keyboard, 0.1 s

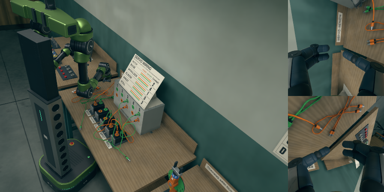R -274 1156 1778, -42 79 45, -89 -45 -4, 28, tips 0 -23 129, 12 22 130, -12 22 131. L -407 1037 1875, 85 44 30, -39 89 -22, 30, tips 0 24 130, 12 -23 130, -12 -23 131. Base. Camera 1359, 7 59 81, 99 -11 0

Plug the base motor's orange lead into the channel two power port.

R> d2 f13 w8 k1 q5 l4 x1 L> x1
